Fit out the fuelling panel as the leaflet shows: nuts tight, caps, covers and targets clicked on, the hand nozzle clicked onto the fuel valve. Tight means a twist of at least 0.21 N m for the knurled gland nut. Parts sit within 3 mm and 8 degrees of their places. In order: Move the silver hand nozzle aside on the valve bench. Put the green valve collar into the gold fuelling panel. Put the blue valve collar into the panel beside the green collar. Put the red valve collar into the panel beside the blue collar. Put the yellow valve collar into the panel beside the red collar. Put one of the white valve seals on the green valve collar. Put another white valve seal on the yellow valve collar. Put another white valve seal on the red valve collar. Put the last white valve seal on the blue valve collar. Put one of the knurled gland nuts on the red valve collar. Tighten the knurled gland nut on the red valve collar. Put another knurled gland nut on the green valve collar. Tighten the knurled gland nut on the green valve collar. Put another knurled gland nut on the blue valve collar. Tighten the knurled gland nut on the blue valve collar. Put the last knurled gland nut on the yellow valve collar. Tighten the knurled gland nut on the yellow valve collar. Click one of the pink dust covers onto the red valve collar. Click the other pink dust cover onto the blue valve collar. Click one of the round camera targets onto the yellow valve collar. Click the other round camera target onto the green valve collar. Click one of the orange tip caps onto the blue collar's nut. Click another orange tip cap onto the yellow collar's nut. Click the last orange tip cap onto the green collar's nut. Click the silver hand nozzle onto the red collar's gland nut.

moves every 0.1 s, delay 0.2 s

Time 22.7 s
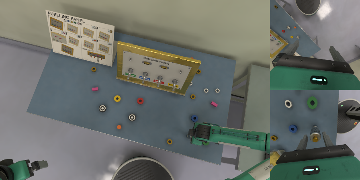C574 R581800270500600500474500404053e654692247 L416674235500600499409499458110e374637153

R522491490500507500506
R530513487500508500500
R535527485500509500500
R536531484500510500500
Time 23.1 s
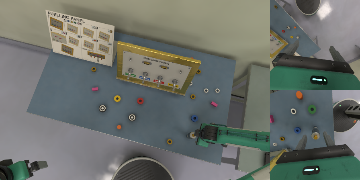C574 R589796266500600500465500406059e651674246 L415674235500600499409500458110e374637153

R534531485500509500500
R531532486500508500500
R523531489500507499500
R511528494
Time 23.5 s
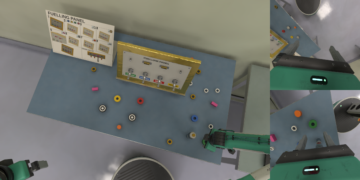C574 R604810261499600500452500412059e652677246 L416674235500600499409499458110e374637153

R503519498
R500508499
hold
hold
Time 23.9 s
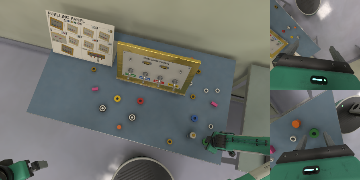C574 R607819260500600500450500414059e653685246 L416674235500600499409499458110e374637154

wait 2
R499499499
hold
R499499499
hold
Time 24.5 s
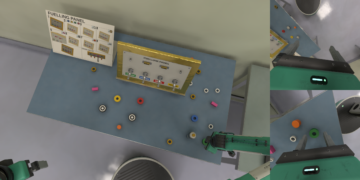C574 R607819260500600500450500414059e653685246 L416674235500600499409499458110e374637154

hold
R499506502
R498512505
R499516503
R500516501
R500513499
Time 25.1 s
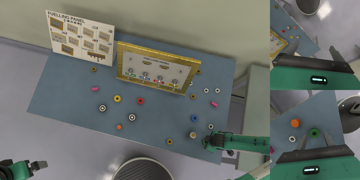C574 R606822261500600500450500414059e654690246 L416674235500600499409499458110e374637153

R500508498
R500503499
hold
hold
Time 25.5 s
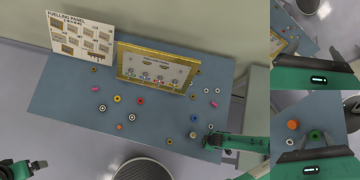C574 R606828261500600500450500414059e655695246 L416674235500600499409499458110e374637153

R500499499500500500460
R500499499500500500460
R500499499500500500460
R500499498500500500490
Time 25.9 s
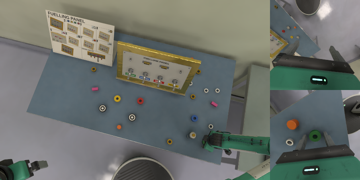C574 R606828261500600500450500414041e655695246 L416674235500600499409499458110e374637153

R500499498501500500490
R499499499501500500490
R499499499
hold
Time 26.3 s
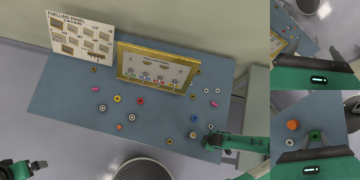C574 R606828261500600500450500414039e655695246 L416674235500600499409499458110e374637153

hold
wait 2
R500484499501502500500
R499470503503504501500
R495467519504508505500
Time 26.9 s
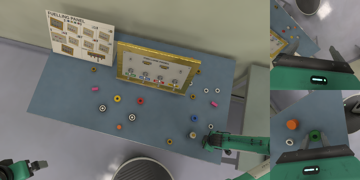C574 R606826261500600501449501414039e654692246 L416674235500600499409499458110e374637153

R489472536505511509500
R484479548505512512500
R479484550505513512500
R474485549506514511500
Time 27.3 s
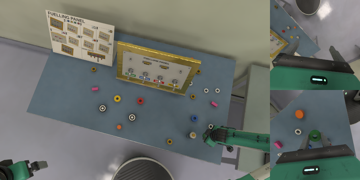C574 R602814275489599508437499422039e653682246 L415674235500600499409500458110e374637154

R469483546507515509500
R464481541508516506500
R460481536508517504500
R457481531509517502500
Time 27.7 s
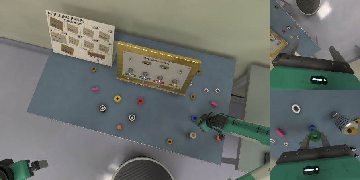C574 R589807295480596520422496438039e654688246 L416674235500600499409499458110e374637153

R455481528510516500500
R452482525511516499500
R451483522512516499500
R450484520513515498500
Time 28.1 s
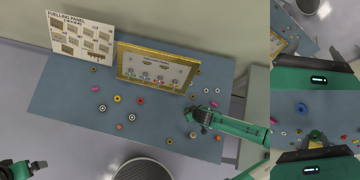C574 R571799308486592537409502459039e653709248 L416674235500600499409499458110e374637153

R449484518513514498500e463576520
R448485516513514498500e453571523
R448486515514513498500
R448487514515512499500
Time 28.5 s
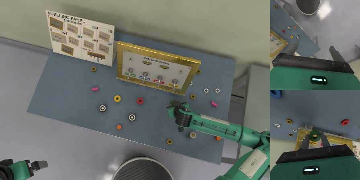C574 R549793317498584555402510481039e638740256 L416674235500600499409499458110e374637153

R448487513515512499500
R448487512515511499500
R448486512515510499500e434529519
R447486511516509500500e435521517
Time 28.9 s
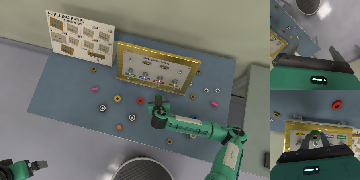C574 R527787323511570571401513502039e612762265 L415674235500600499409499458110e374637153

R447487511516507501500e437516514
R447487511517506501500e439511511
R448487512517506501500e440506509
R451489515518506502500e444502507
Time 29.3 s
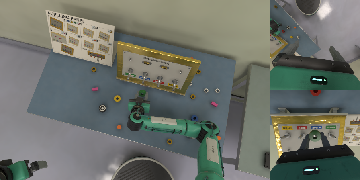C574 R504782329520552583402510518039e585769271 L415674235500600499409499458110e374637153

R457492519517504503500e451500505
R476498522512502502500e472498504
R496503523507501502500e492497503
R506504515
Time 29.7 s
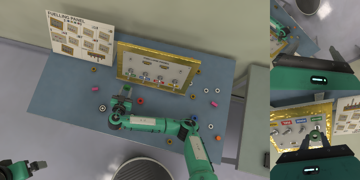C574 R487778337526533591404502527039e565769274 L415674235500600499409500458110e374637153

R505502505
hold
hold
hold
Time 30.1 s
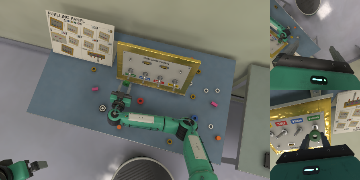C574 R488779341526531592404500527039e565769274 L416674235500600499409499458110e374637153

hold
R503500500
hold
hold
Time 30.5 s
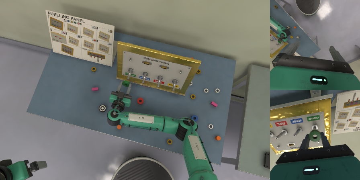C574 R488780341526531592404500527039e566769274 L415674235500600499409500458110e374637153

hold
hold
R503500506500500501500
R505501513500499502500
R506502516
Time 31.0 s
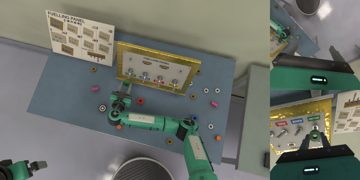C574 R488780341525531592404500527039e566769274 L415674235500600499409500458110e374637153

R506504516
R506506519
R507507523
R508507526
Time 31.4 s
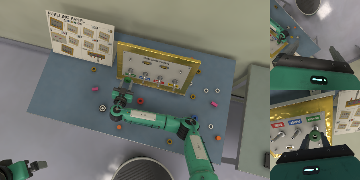C574 R490782348524531592403499526039e567768275 L415674235500600499409500458110e374637153

R508507525e499493506
R506506518e499494505
R504503510
R503500504
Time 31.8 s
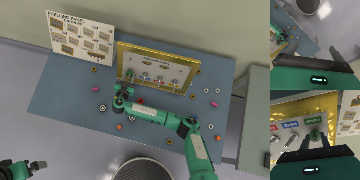C574 R493785359525531592404499526039e567765277 L415674235500600499409500458110e374637153

R502500502
hold
hold
R502500502501500501513
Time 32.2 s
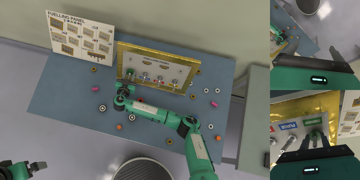C574 R493786360524531592403499526039e567765277 L415674235500600499409500458110e374637153

hold
hold
R501499500500500500500
R501497496
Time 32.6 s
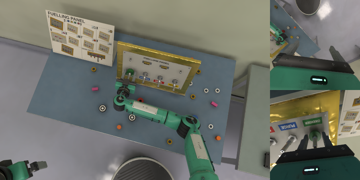C574 R494786361524531592403498526052e567765277 L415674235500600499409500458110e374637153

R498493484
R495491472499500501500
R496490460496501503500
R503491455493502505503e507508493
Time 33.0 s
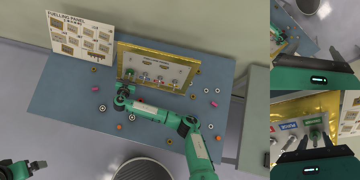C574 R493784357524531592403498526052e568767276 L415674235500600499409500458110e374637153

R520499461490502507500e522508491
R538509471487503509500e536508488
R548514477486504509500e543507485
R551515478486504509500e545504483
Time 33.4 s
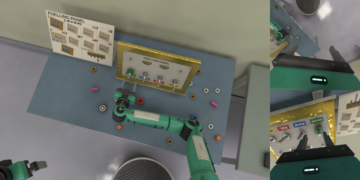C574 R497783341522544587404493528055e578770271 L415674235500600499409500458110e374637153

R551515478485504509500e546502482
R550514478485505509504e545499481
R549514478486505509500e544497480
R549514478486505508500e544494479
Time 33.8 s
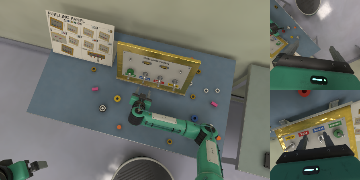C574 R518789331519564574407487535059e598771263 L415674235500600499409500458110e374637153

R549514478486506508500e544491479
R549513478486506507500e543487478
R549513478486506507500e543483478 L501499499
R549513477485506507500
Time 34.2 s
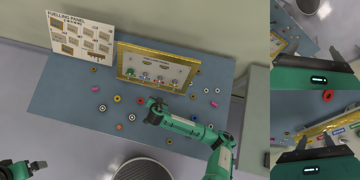C574 R538795322515580558412483545059e617767254 L415674235500600499409500458110e374637153

R548513477485506507500
R548512477486506506500
R549512477486506505500
R549512477486506505500
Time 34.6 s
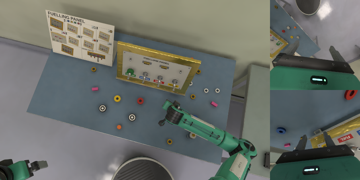C574 R559801312510592539418485556059e636757243 L416674235500600499409500458110e374637153

R548512477486506505500
R547512476485506505500
R545516477485507505500
R539520480486506504500
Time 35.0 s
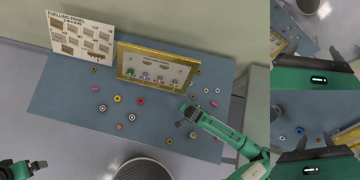C574 R580807303505598518424491565059e651740234 L416674235500600499409500458110e374637153

R524524487490504502500
R508523494495502501500
R500514498
hold
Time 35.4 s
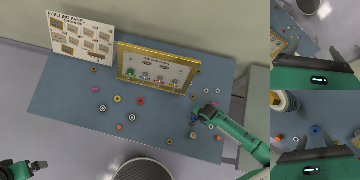C574 R593817296500600501430499571059e653738229 L416674235500600499409499458110e374637154

hold
R500499498
hold
hold
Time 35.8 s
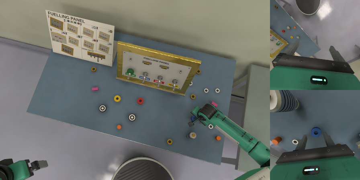C574 R593819296500600500430500571059e653738229 L416674235500600499409499458110e374637154

R499499499
hold
hold
hold
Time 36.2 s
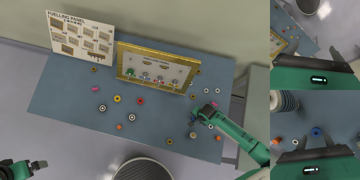C574 R593819296500600500430500571059e653739229 L416674235500600499409499458110e374637154

R499505500
R498511502
R499515502
R499515500
R500512498
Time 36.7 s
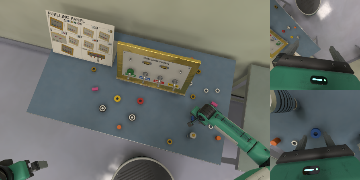C574 R592822297500600500430500571059e651742229 L416674235500600499409499458110e374637154

R500507499
R500503499
hold
hold
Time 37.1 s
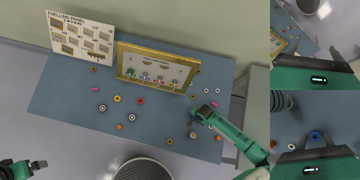C574 R592827297500600500430500571059e650745229 L416674235500600499409499458110e374637154

R500499499500500499460
R500499499500500499460
R500499498500500500460
R500499498500500500490
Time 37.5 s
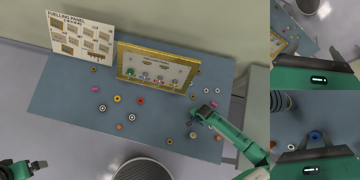C574 R592827297501600500430500571041e650745229 L416674235500600499409499458110e374637154

R500499499500500500490
R500499499500500500490
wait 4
R500484500502500500500e505487504
R497469501504499499500
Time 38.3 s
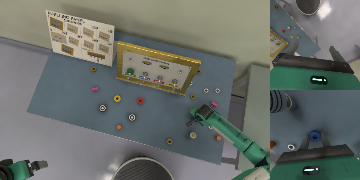C574 R592827297500600500430500571041e650745229 L416674235500600499409499458110e374637154

R485465506509496497500
R472468510514494496500
R462473514517493495500
R457478516517492494500
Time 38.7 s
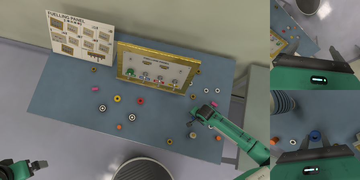C574 R588816299503599510427496568041e652739232 L416674235500600499409499458110e374637154

R455479516517492494500
R455479516517493493500
R455479515517493493500
R454479515517493493500
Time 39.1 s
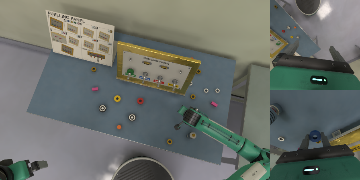C574 R570807306509593535419487558041e642753238 L416674235500600499409499458110e374637154

R454479515517493492500
R454478515517494491500
R454478515517494491500
R454478515516494491500e457517524
